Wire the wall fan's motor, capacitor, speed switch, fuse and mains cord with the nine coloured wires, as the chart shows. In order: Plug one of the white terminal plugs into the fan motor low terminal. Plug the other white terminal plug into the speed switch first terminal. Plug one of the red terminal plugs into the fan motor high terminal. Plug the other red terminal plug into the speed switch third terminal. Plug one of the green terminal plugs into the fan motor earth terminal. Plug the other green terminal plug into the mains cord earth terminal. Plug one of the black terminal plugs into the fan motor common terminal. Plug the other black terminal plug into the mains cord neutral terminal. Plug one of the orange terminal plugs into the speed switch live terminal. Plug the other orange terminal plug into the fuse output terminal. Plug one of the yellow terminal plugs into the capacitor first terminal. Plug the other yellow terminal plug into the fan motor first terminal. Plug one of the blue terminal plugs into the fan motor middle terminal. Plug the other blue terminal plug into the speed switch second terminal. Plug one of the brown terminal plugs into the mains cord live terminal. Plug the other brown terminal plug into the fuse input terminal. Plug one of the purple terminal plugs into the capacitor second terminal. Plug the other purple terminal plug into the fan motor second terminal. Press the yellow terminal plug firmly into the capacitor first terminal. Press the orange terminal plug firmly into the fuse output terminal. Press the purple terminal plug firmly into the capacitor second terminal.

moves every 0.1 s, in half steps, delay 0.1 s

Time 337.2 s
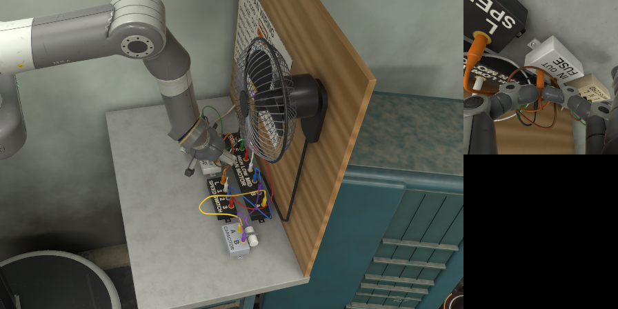C547 R502787521529583548415500552003t500485658i530604672m500512661r470602673e460637461

R500512498i500496502
R498514498i500496502r500499500
R498514498
R498514498
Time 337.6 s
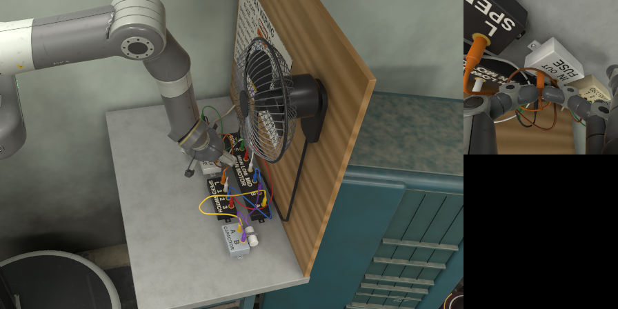C547 R502788521529583548415500552003t500485658i530598675m500512660r470598676e460638461

R500516500i500497501r500498501
hold
R500516500
R500516500500500500500
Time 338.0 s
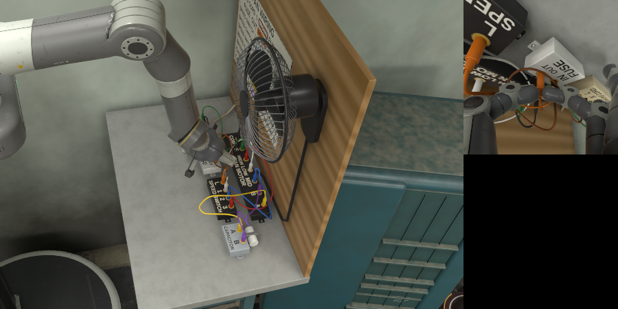C547 R502788521529583548415500552003t500486658i530595676m500512660r470596676e460639461

hold
hold
R500510500
R498504498
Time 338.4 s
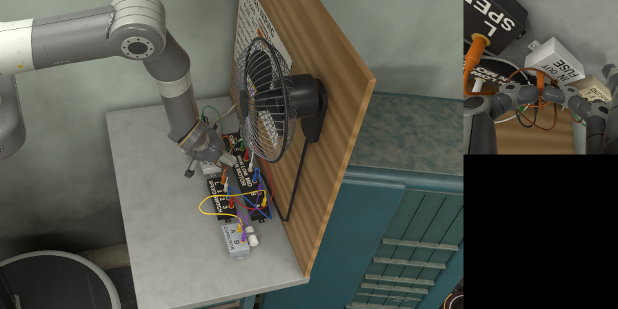C547 R502788521530583548415500552003t500486658i530595676m500512660r470596676e460638461

R498500498
R500498498
hold
R500498500
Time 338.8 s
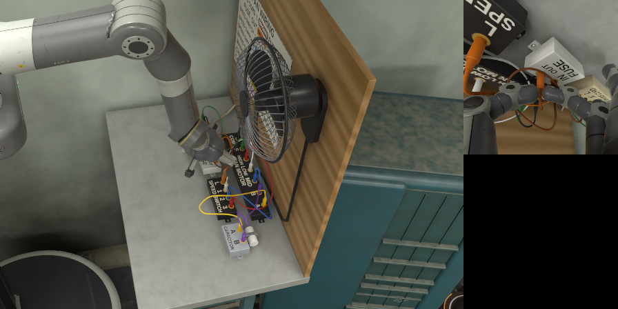C547 R502788521529583548415500552003t500486658i530595676m500512661r470596676e460638461

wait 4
R500496500
hold
hold
Rt500513491i500503499m500478485r500502498
Rt500505495i500514492m500490492r500514492
Rt500495500i500521488m500503498r500517490
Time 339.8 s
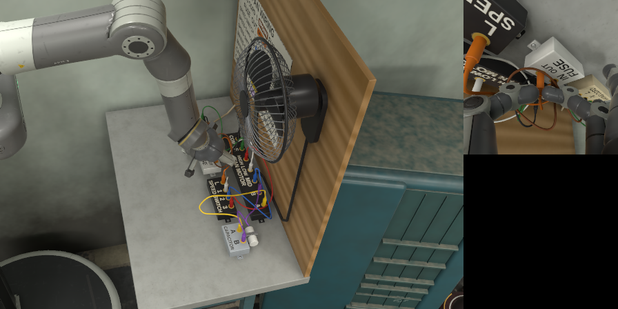C547 R502788521529583548415500552003t500485658i530599674m500512661r470599674e460638461

Rt500492501i500521487m500509499r500521486
Rt500491501i500517487m500510500r500518487
Rt500494500m500507501r500511491
Rt500498500m500502501r500506495
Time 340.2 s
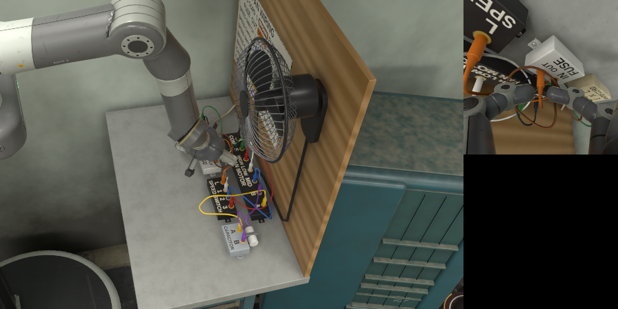C547 R502787521529583548415500552019t500478658i530620661m500520660r470623659e460638461

Rt500500499i500503497
R498496498i500503497
R496492496i500503497
R495484491i500506494
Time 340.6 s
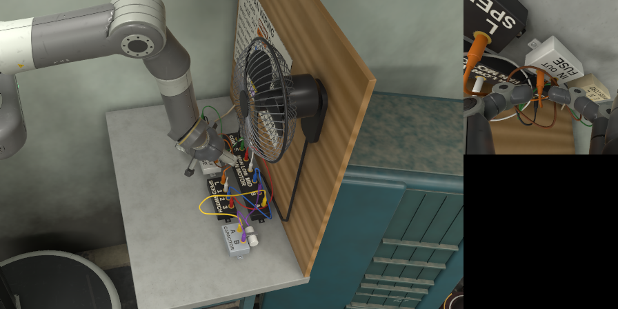C547 R502786521529583548415500552020t500477657i530618663m500520660r470625657e459637461

R491474485
R490464481
R486458477
R484452474
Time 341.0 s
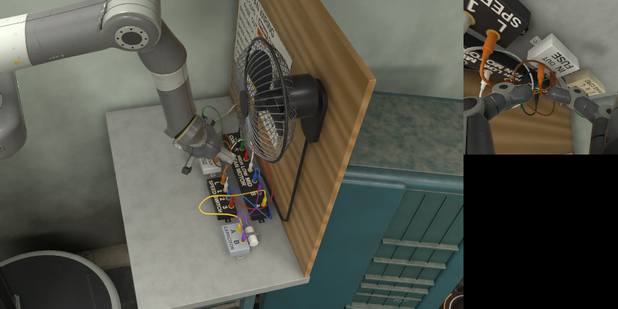C547 R499779517530583548415500552020t500477657i530619662m500520660r470625657e457629457

R482446474
R481444466500498498500
R478444456503494492500
R477450442503490488500e470460433
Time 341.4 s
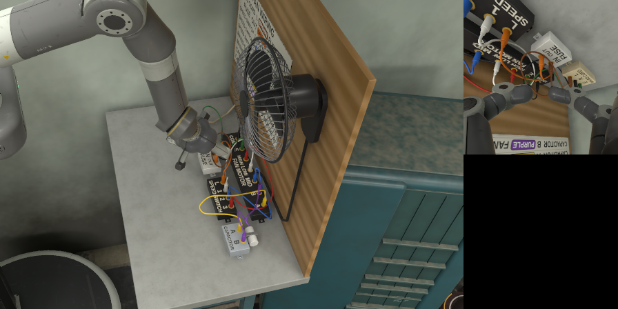C547 R495767509531582549414502551020t500477657i530619662m500520660r470625657e451617450

R477456428503488488500e470468417
R475460419505486488500e466474412
R476466415505486486500e460480410
R482472414503486486500
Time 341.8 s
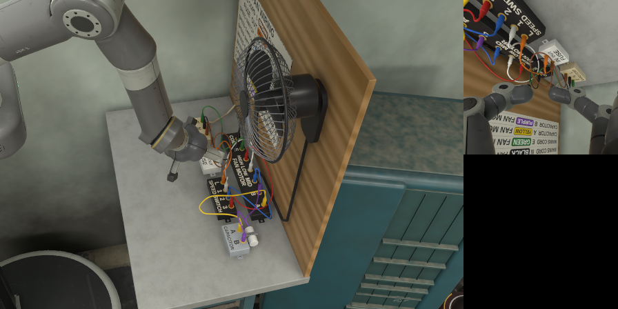C547 R490757492534577554410510542020t500477657i530619662m500520660r470625657e443610433

R490478413503484488500
R504484412503484492500
R516492413503484494500
R522496414500482496500
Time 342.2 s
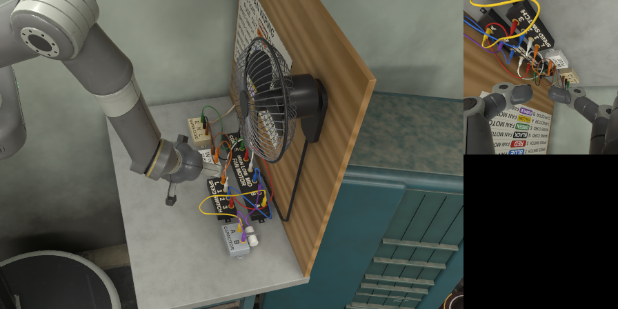C547 R490753473533574559407517532020t500477657i530619662m500520660r470625657e435610418

R524498412498482498500
R528500412496482500500
R532502415496482504500
R539506423497484506500
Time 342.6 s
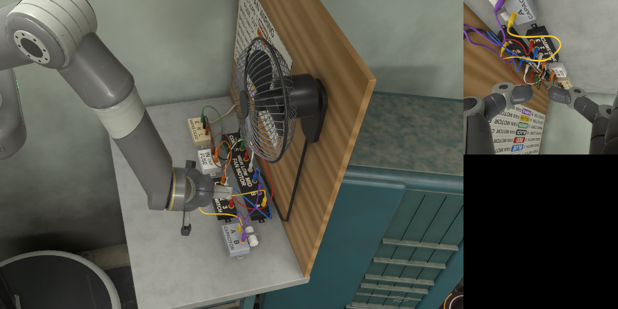C547 R496753453525575561403517518020t500477657i530619662m500520660r470625657e437612417

R544512434495484508500
R549518444495486510500
R553520451495488510500
R554522457495488510500
